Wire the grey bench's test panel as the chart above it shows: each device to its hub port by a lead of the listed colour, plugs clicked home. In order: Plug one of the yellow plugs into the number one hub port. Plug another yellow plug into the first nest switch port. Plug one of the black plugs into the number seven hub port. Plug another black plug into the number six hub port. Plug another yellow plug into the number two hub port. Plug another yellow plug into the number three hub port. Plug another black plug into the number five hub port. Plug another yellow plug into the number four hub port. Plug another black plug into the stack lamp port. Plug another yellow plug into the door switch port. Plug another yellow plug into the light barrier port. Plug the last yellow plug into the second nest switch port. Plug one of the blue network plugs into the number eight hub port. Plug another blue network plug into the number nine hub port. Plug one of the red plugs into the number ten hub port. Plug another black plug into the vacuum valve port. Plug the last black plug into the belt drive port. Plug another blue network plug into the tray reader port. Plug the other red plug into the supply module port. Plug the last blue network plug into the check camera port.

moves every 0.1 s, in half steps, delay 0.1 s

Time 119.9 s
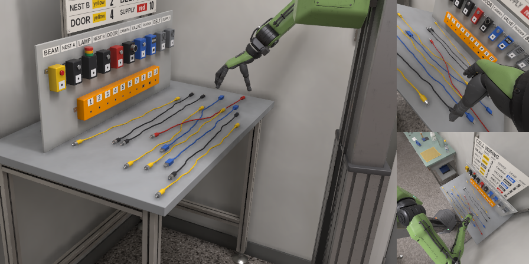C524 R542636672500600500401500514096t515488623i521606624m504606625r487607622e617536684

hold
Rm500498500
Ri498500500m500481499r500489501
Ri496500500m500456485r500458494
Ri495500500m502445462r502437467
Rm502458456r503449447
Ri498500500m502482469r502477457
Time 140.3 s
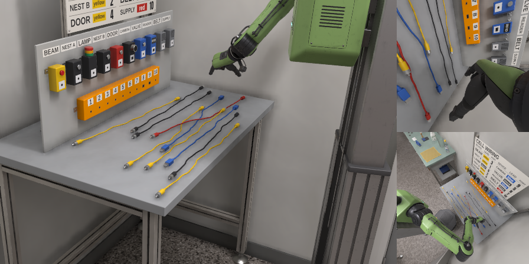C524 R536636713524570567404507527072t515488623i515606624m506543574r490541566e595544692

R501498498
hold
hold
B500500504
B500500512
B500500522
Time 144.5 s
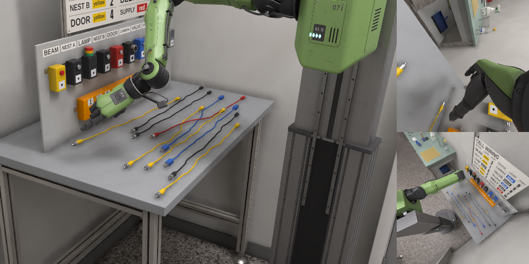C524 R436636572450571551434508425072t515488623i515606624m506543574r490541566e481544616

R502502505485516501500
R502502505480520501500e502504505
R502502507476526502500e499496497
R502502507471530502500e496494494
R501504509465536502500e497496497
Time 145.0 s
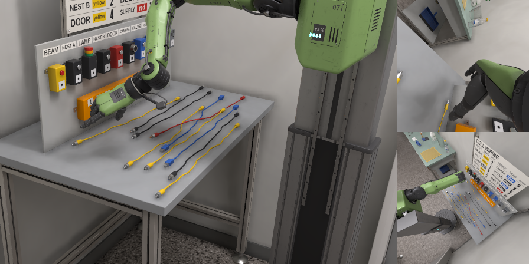C524 R437637574458578546422495438072t515488623i515606624m506543574r490541566e482545617

R502504511463538503500e502502501
R503504514462540505500e503504503
R503504514462540505500e504508506
R503506514462538505500e506506507
R503506514462538505500e505508508
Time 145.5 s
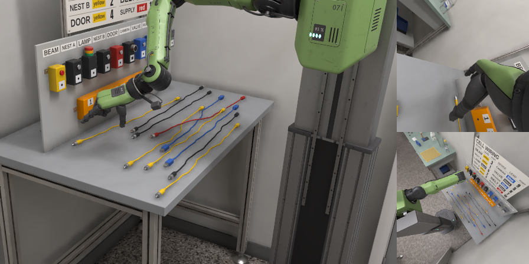C524 R438638576468590530407476472072t515488623i515606624m506543574r490541566e483545618

R503506514459538506500e505508508
R503506516459538506500
R503506516459538506500
R502506518459538506500
R502510518459538506500
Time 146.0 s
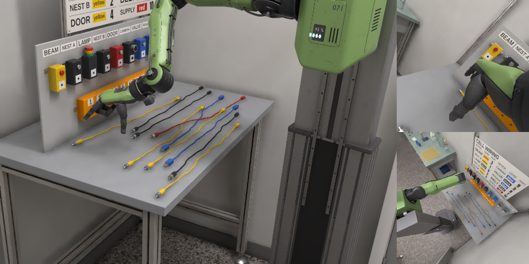C524 R439640579469595507406468515072t515488623i515606624m506543574r490541566e484547620

R501512522460536504500
R496516522458536504500
R490520526458534504500
R481530534458532499500
R470540542460526494500
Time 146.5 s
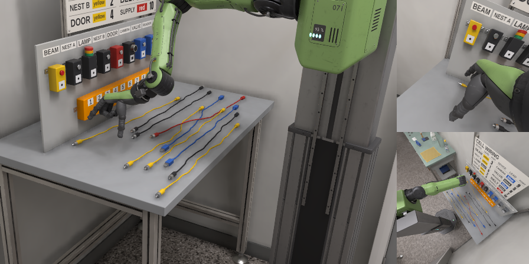C524 R437645585464591480420480557072t515488623i515606624m506543574r490541566e488550624

R461544543467514490500
R457542542480502486500
R461534537490490488500
R467526531496482488500
R475518523502480490500
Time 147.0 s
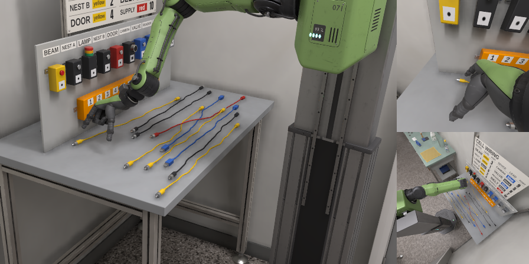C524 R427655594473590465419499559072t515488623i515606624m506543574r490541566e491554627

R480512518503480492500
R487508512504484495500
R491504507503488499500
hold
R499500502500498500500
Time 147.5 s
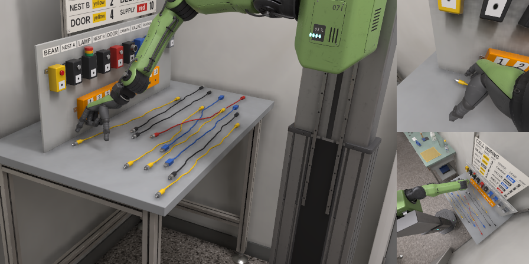C524 R424657598482591464412501548072t515488623i515606624m506543574r490541566e493556628

hold
R500498500
hold
hold
hold
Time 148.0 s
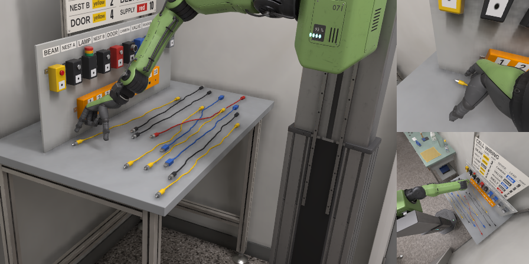C524 R424657598482591464412502548072t515488623i515606624m506543574r490541566e492556628

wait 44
R497502501
R497506503499498502500
R494510504497496501500
R495512502497496501500
R495514502499496502500
R497516501499496502500
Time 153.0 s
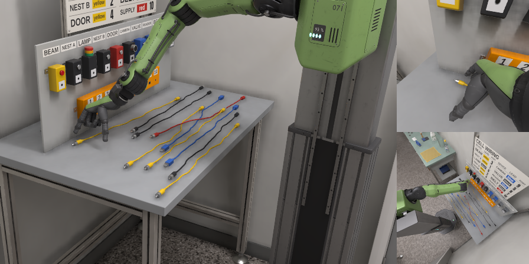C524 R423659598482591462411501546072t515488623i515606624m506543574r490541566e496562630

R499518502497498501500
R500520500
R500522500499498502500
R502522501499496502500
R506516502502492501500
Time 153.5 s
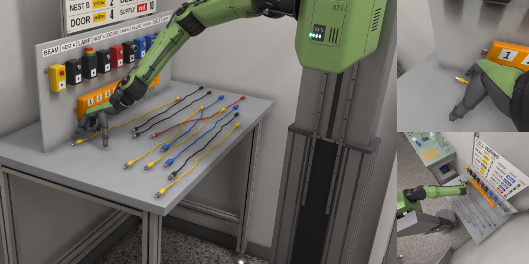C524 R423664599481590461410500544072t515488623i515606624m506543574r490541566e501570630

R508508503503488499500
R513500500503486497500
R520496497504486495500
R528496493505490493500
R533496491505496493500
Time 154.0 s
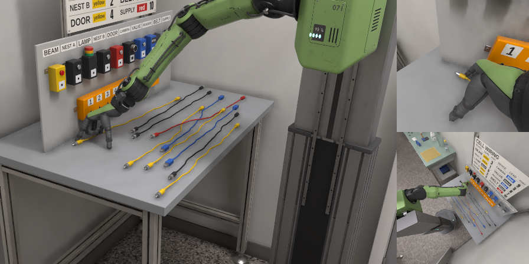C524 R426666599488591461406502534072t515488623i515606624m506543574r490541566e500568631

R534496489505498493500
R536496490505500493500
R536498490507500494500
R537498492508500495500
R533498493508498496500
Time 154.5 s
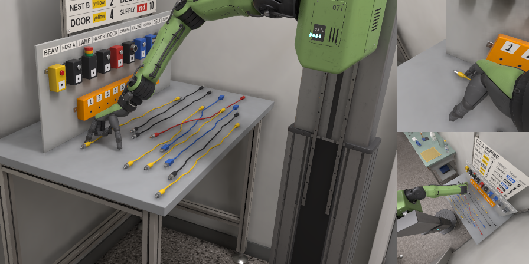C524 R435665596494594466406506533072t515488623i515606624m506543574r490541566e498561632

R525496494506500496500
R511492498506500500500
R497488501508500503500t500510502i500496502
R485482505509498503500t500516501i500488502
R478480507509498503500t500517497i500489501
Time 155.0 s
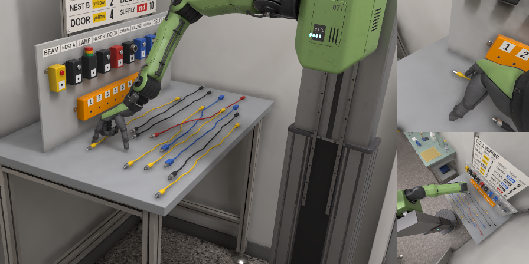C524 R438663596494596472406504533066t515493624i515603625m506543574r490541566e494556630

R474486507505498504500t500512493i500490500
R476494508499496502500t501512485
R481498510494496498500t501509486i500492489
R484500509492496497500t501511490i500489484
R486502508492496497500t501510495i501490483
